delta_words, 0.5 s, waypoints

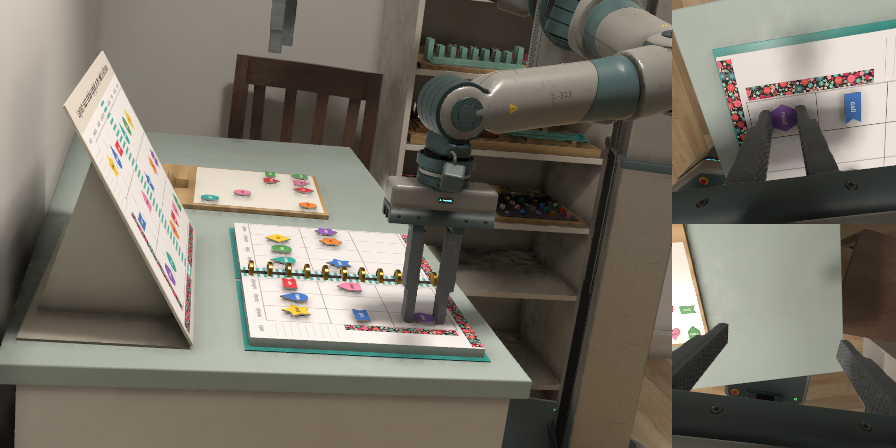R -83 247 2074, 0 100 0, 12 0 99, 128. L 161 452 1190, 0 100 0, -99 0 -13, 29. Base. Camera 478, 3 28 96, 99 -11 0

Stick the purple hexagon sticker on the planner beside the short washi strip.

R right 0 tipaway 0 L up 3 open 15 B500500500
